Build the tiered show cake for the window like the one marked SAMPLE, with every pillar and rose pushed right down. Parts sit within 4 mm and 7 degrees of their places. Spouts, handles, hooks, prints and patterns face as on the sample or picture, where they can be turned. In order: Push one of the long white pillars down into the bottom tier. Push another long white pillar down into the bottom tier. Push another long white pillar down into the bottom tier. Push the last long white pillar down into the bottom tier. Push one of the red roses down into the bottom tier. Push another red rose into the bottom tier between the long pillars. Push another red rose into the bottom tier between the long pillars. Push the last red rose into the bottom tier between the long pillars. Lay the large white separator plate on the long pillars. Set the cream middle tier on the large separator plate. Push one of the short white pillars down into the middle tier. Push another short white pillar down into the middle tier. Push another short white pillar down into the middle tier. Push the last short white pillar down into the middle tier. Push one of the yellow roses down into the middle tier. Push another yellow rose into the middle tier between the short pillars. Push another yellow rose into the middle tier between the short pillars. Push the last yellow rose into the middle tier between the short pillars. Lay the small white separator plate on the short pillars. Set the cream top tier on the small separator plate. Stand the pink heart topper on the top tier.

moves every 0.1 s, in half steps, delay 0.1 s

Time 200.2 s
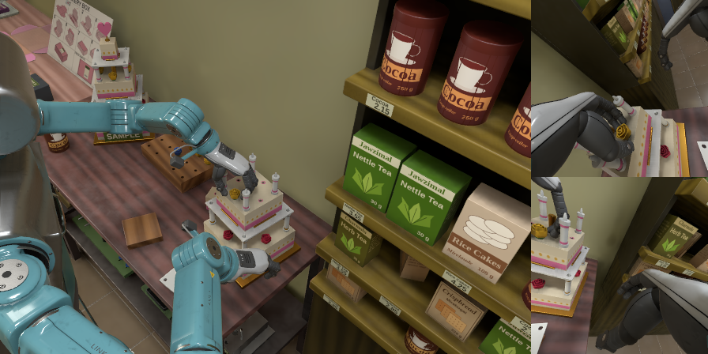C543 R497701394491596525595501530078t515500624i521593625m504593625e478648301 L489690445502600499400502510033t515476624i524428625m506429625e416673494

L500490500
L500474500
L499450502
L499424506500498500500
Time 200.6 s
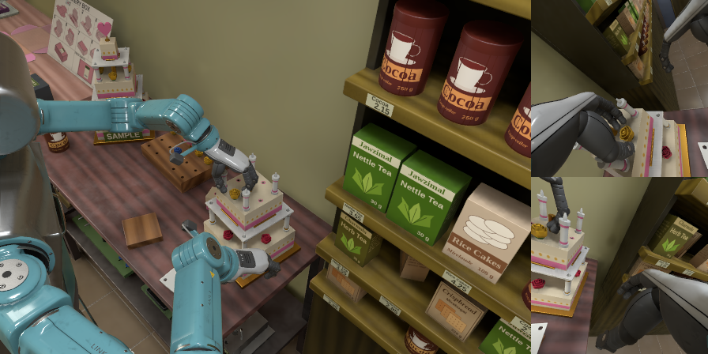C543 R497701394491596525595501530078t515500624i521593625m504593625e478648301 L488687445502600499400502510033t515477624i524428625m506429625e416672494

L492418525500494500500
L482436554499490502500
L475474579499486502500
L473516589500484500500e449510552
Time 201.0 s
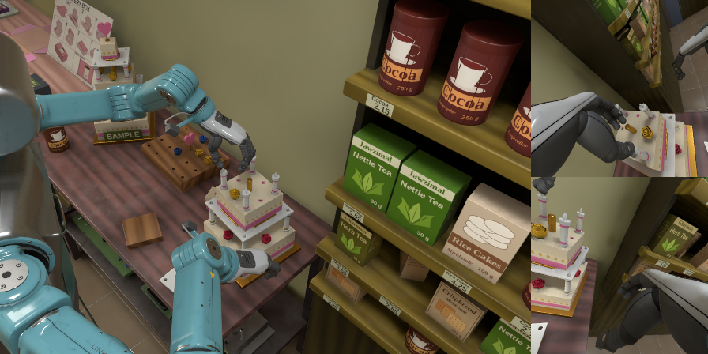C543 R497701394491596525595501530078t515500624i521593625m504593625e478648301 L486672453502600499400502504033t515477624i524428625m506429625e418664496

L471546588500484500500
L472556587501484503500
L473558585501484503500
L473558585500484500500
